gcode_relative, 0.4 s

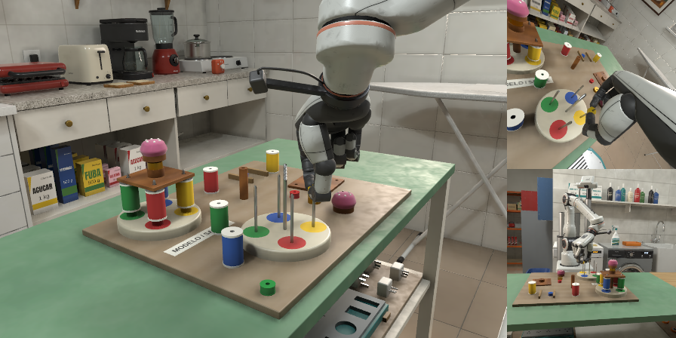R 470 56 85, 1 -3 -100, 61 -79 3, 5, tips 24 47 155, 26 83 157, 9 64 89, -15 61 79, -31 60 72. Camera 157 641 339, 57 -76 -30, -81 -59 -2

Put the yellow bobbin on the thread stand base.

G91 G1 X0.1 Y-0.3 Z-48.4 A-0.4 B0.4 C0.5 S0.0
